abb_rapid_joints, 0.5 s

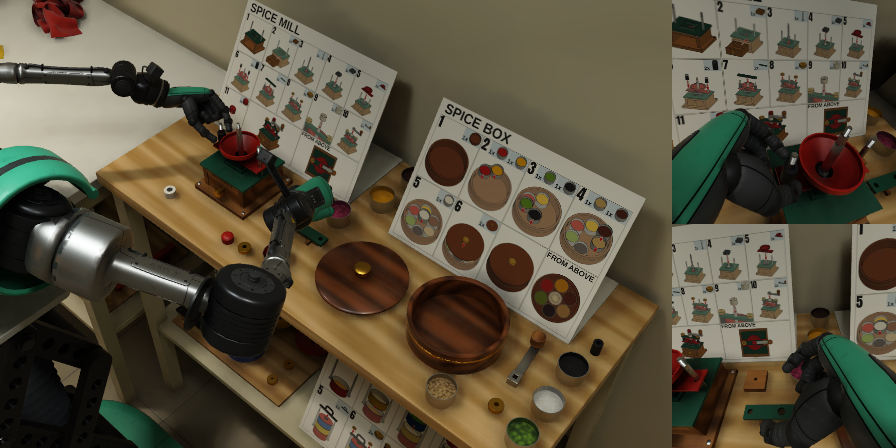R joints 60 67 -88 103 39 -17 95, 523 -195 126, 16 66 -73, 97 -24 0, 39, tips 15 10 124, 15 84 125, 6 43 74, -10 40 66, -22 39 59. L joints 49 43 -68 86 68 -23 49, 564 66 117, 2 -71 -71, -100 1 -3, 15, tips 15 -26 124, 15 -69 125, 7 -43 69, -10 -40 63, -21 -39 57. Torso joints 415. Base. Camera -270 -996 1231, 52 46 -72, 66 -75 0
T_ROB_R: MoveAbsJ [60.4,66.8,-87.9,102.8,39.3,-17.2,95.3], vmax, fine, tool0;
T_ROB_R: g_MoveTo 39.2;
T_ROB_R: Set_thumb [14.9,9.5,123.9];
T_ROB_R: Set_index [15.2,84.0,125.4];
T_ROB_R: Set_middle [6.1,43.4,73.8];
T_ROB_R: Set_ring [-9.9,40.1,65.7];
T_ROB_R: Set_little [-21.6,39.5,59.0];
T_ROB_L: MoveAbsJ [48.6,42.8,-67.9,85.6,68.2,-23.2,49.3], vmax, fine, tool0;
T_ROB_L: g_MoveTo 15.0;
T_ROB_L: Set_thumb [14.9,-25.8,124.1];
T_ROB_L: Set_index [15.0,-68.7,125.1];
T_ROB_L: Set_middle [6.6,-42.9,69.5];
T_ROB_L: Set_ring [-9.9,-40.5,63.0];
T_ROB_L: Set_little [-21.2,-39.4,57.1];
Set_torso [414.6];
Set_base [0.0,0.0,0.0];

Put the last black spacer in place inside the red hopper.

T_ROB_R: MoveAbsJ [60.4,66.8,-87.8,102.9,39.2,-17.3,95.3], vmax, fine, tool0;
T_ROB_R: g_MoveTo 39.0;
T_ROB_R: Set_thumb [14.9,9.1,124.0];
T_ROB_R: Set_middle [6.1,43.7,73.5];
T_ROB_R: Set_ring [-9.9,40.1,65.8];
T_ROB_R: Set_little [-21.4,39.4,58.8];
T_ROB_L: MoveAbsJ [49.0,44.7,-67.5,87.0,70.3,-23.8,48.1], vmax, fine, tool0;
T_ROB_L: Set_thumb [15.0,-25.2,124.2];
T_ROB_L: Set_index [14.8,-68.4,125.0];
T_ROB_L: Set_middle [6.6,-43.1,74.0];
T_ROB_L: Set_ring [-9.9,-40.5,65.4];
T_ROB_L: Set_little [-21.3,-39.5,59.3];
